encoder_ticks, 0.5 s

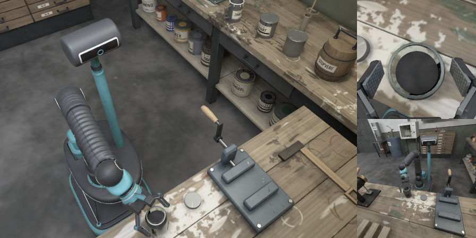R joints 2 -5 96 24 52 -36, 592 52 75, 63 29 -72, 42 -91 0, 96. Torso joints 146. Camera 877 -62 990, -51 35 -79, 56 83 0
2075,1988,3135,2320,2636,1642,96,146

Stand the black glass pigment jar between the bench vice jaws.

2075,1988,3135,2320,2636,1642,61,146
